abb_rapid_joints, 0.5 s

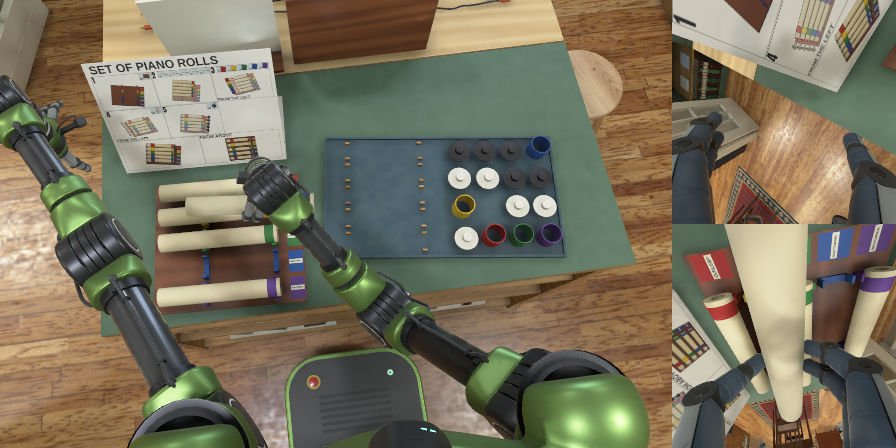R joints -40 33 92 -14 -87 -132, 555 197 150, -5 33 -94, -99 8 8, 37, tips 0 -27 145, 12 27 146, -12 26 146. L joints 31 71 27 0 -109 -15, 746 586 195, 49 8 -87, -83 -26 -49, 126, tips 0 75 145, 12 -74 147, -12 -74 147. Torso joints 608. Base. Camera 159 47 1194, 30 -3 -95, -12 -99 0
T_ROB_R: MoveAbsJ [-40.2,32.9,91.6,-13.8,-87.0,-131.6], vmax, fine, tool0;
T_ROB_R: g_MoveTo 37.0;
T_ROB_R: Set_thumb [0.0,-27.3,144.5];
T_ROB_R: Set_index [11.5,27.4,146.4];
T_ROB_R: Set_middle [-11.5,26.3,146.4];
T_ROB_L: MoveAbsJ [30.7,71.1,27.4,0.5,-109.4,-15.2], vmax, fine, tool0;
T_ROB_L: g_MoveTo 126.1;
T_ROB_L: Set_thumb [0.0,75.2,145.4];
T_ROB_L: Set_index [11.5,-74.1,146.5];
T_ROB_L: Set_middle [-11.5,-74.1,146.5];
Set_torso [608.1];
Set_base [0.0,0.0,0.0];

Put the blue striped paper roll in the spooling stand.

T_ROB_R: MoveAbsJ [-54.7,30.7,87.3,-21.4,-84.2,-120.2], vmax, fine, tool0;
T_ROB_R: g_MoveTo 22.4;
T_ROB_R: Set_thumb [0.0,-10.7,139.9];
T_ROB_R: Set_index [11.5,13.7,142.6];
T_ROB_R: Set_middle [-11.5,11.7,142.5];
T_ROB_L: MoveAbsJ [30.6,71.1,27.3,0.5,-109.4,-15.2], vmax, fine, tool0;
Set_base [0.0,-0.1,0.0];
